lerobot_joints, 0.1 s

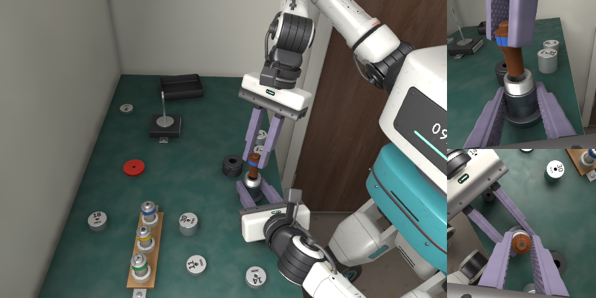R joints -40 126 58 127 109 -67 -149, 397 -179 922, 24 17 -95, 57 -82 0, 27. L joints 74 23 -95 97 -48 21 -63, 396 -181 830, -9 -94 -34, -100 10 0, 42. Torso joints 230. Base. Camera 657 290 1428, -27 -69 -67, -94 33 4
{"right_j1.pos": -39.7, "right_j2.pos": 126.2, "right_j3.pos": 57.5, "right_j4.pos": 127.4, "right_j5.pos": 109.5, "right_j6.pos": -67.3, "right_j7.pos": -148.9, "right_grip.pos": 21, "left_j1.pos": 74.2, "left_j2.pos": 22.7, "left_j3.pos": -95.4, "left_j4.pos": 97.1, "left_j5.pos": -47.6, "left_j6.pos": 21.4, "left_j7.pos": -63.4, "left_grip.pos": 33, "t1.pos": 230.1, "forward.pos": 0.0, "left.pos": 0.0, "turn_left.pos": 0.0}

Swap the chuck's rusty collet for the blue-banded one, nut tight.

{"right_j1.pos": -37.5, "right_j2.pos": 126.5, "right_j3.pos": 59.1, "right_j4.pos": 125.5, "right_j5.pos": 113.1, "right_j6.pos": -70.1, "right_j7.pos": -150.6, "right_grip.pos": 0, "left_j1.pos": 74.2, "left_j2.pos": 22.6, "left_j3.pos": -95.7, "left_j4.pos": 96.8, "left_j5.pos": -47.8, "left_j6.pos": 21.4, "left_j7.pos": -63.4, "left_grip.pos": 25, "t1.pos": 230.2, "forward.pos": 0.0, "left.pos": 0.0, "turn_left.pos": 0.0}
